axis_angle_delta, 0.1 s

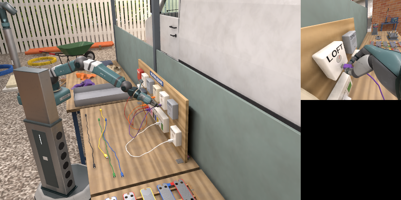R 99 -846 287, 54 -55 -64, -71 -70 1, 3, tips 15 35 124, 16 61 125, 7 45 63. Base. Camera -1244 -1406 964, 83 38 -40, 40 -92 -4

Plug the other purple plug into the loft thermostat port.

position: 0.5 -0.2 0.0; rotation: -0.42 -0.38 0.82 0.2; gripper: 0.0; thumb: 0.2 1.2 -0.3; index: 0.2 -1.2 -0.4; middle: 0.0 0.0 0.0
base: 0.0 0.0 0.0
